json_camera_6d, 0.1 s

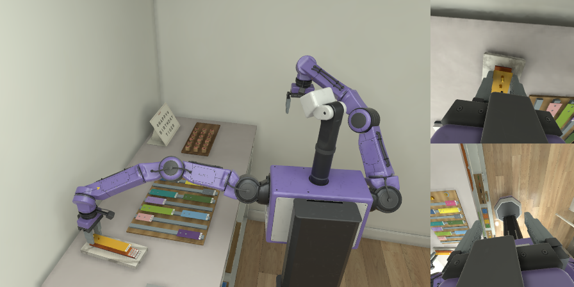R 377 -148 1601, -1 84 54, 100 6 -7, 94. L -487 374 1434, -2 84 54, 32 -51 80, 39. Base. Camera 1998, 1 -84 -54
{"right": {"position": [0.377, -0.148, 1.601], "rotation": [0.093, -0.533, 0.841, 0.996, 0.059, -0.073], "gripper": 0.094}, "left": {"position": [-0.487, 0.374, 1.434], "rotation": [-0.946, -0.193, 0.259, 0.322, -0.506, 0.800], "gripper": 0.039}, "base": [0.000, 0.000, 0.000]}

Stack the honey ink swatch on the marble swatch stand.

{"right": {"position": [0.377, -0.148, 1.601], "rotation": [0.094, -0.533, 0.841, 0.996, 0.059, -0.073], "gripper": 0.094}, "left": {"position": [-0.486, 0.379, 1.438], "rotation": [-0.947, -0.180, 0.267, 0.322, -0.504, 0.801], "gripper": 0.033}, "base": [0.000, 0.000, 0.000]}
